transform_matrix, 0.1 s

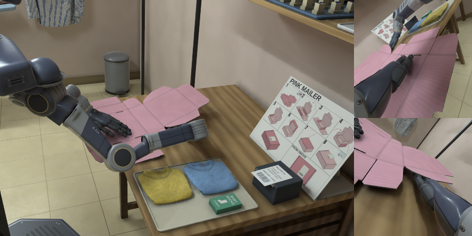R 586 -366 756, 18 21 -96, 63 73 27, 28, tips 55 104 74, 26 140 101, 4 154 102, -17 145 98, -39 121 88. L 374 -115 752, 11 -19 -98, -48 85 -22, 30, tips 56 -104 74, 27 -143 96, 4 -155 101, -18 -145 97, -39 -121 88. Base. Camera -420 -1181 1596, 66 57 -49, 67 -74 5
right matrix: -0.756 0.630 0.178 0.586 0.654 0.727 0.209 -0.366 0.002 0.275 -0.962 0.756; gripper: 0.028; thumb: 0.055 0.104 0.074; index: 0.026 0.140 0.101; middle: 0.004 0.154 0.102; ring: -0.017 0.145 0.098; little: -0.039 0.121 0.088
left matrix: -0.870 -0.482 0.108 0.374 -0.494 0.848 -0.192 -0.115 0.001 -0.220 -0.975 0.752; gripper: 0.030; thumb: 0.056 -0.104 0.074; index: 0.027 -0.143 0.096; middle: 0.004 -0.155 0.101; ring: -0.018 -0.145 0.097; little: -0.039 -0.121 0.088
base: 0.000 0.000 0.000

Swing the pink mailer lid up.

right matrix: -0.756 0.630 0.178 0.587 0.654 0.726 0.210 -0.366 0.003 0.276 -0.961 0.756; thumb: 0.055 0.105 0.075; index: 0.027 0.144 0.096; middle: 0.004 0.153 0.103; little: -0.040 0.123 0.085
left matrix: -0.870 -0.483 0.099 0.373 -0.493 0.851 -0.181 -0.114 0.003 -0.206 -0.978 0.739; gripper: 0.028; thumb: 0.055 -0.104 0.075; index: 0.027 -0.144 0.096; middle: 0.004 -0.151 0.105; ring: -0.017 -0.145 0.098; little: -0.040 -0.123 0.085
